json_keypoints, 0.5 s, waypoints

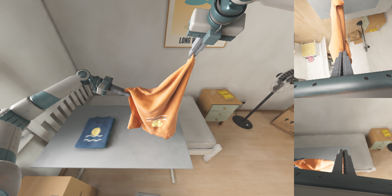R 597 -144 798, 71 0 -70, -8 -99 -8, 5. L 612 171 542, 6 -90 -44, 100 6 3, 3. Base. Camera 141 9 921, 76 7 -65, 9 -100 0
{"right": {"points": [511.7, -144.0, 882.4, 597.9, -131.5, 799.0, 596.0, -156.0, 797.0]}, "left": {"points": [604.3, 279.1, 594.0, 623.1, 172.0, 542.0, 600.4, 170.8, 541.4]}, "base": [0.0, 0.0, 0.000]}

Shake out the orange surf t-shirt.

{"right": {"points": [509.1, -184.5, 865.6, 597.8, -173.5, 784.8, 596.7, -196.3, 783.7]}, "left": {"points": [587.6, 307.3, 727.6, 615.3, 215.9, 654.4, 595.5, 213.6, 652.5]}}
